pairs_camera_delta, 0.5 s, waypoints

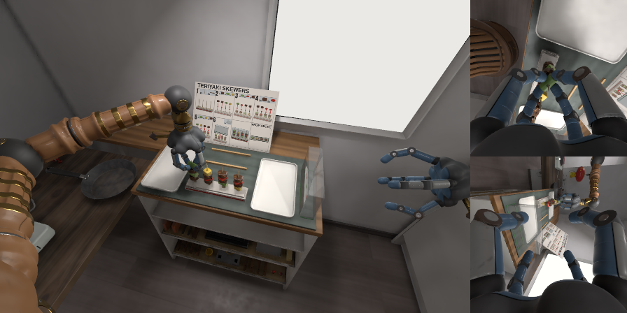R 452 76 629, -92 7 40, -5 -100 6, 112, tips 0 -66 179, 66 0 179, 0 66 178, -66 0 178. L -171 29 841, 0 71 71, -75 -47 47, 31, tips 0 23 179, 19 0 177, 0 -27 179, -19 0 177. Base. Head 7 45. Camera 759, 0 -71 -71

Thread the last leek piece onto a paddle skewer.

R: position x=+0 y=+0 z=+0 grip=-1 thumb thumb_x=+0 thumb_y=+0 thumb_z=+0 index index_x=+0 index_y=+0 index_z=+0 middle middle_x=+0 middle_y=+0 middle_z=+0 ring ring_x=+0 ring_y=+0 ring_z=+0 | L: position x=-2 y=+3 z=+3 rotation rx=+0.1 ry=+0.0 rz=+0.0 grip=-14 thumb thumb_x=-1 thumb_y=-11 thumb_z=-6 index index_x=-5 index_y=+0 index_z=-2 middle middle_x=-1 middle_y=+17 middle_z=-9 ring ring_x=+4 ring_y=-1 ring_z=-2 | base forward=+0 left=+0 turn_left=+0.0 | head pan=+0.4 tilt=+0.4
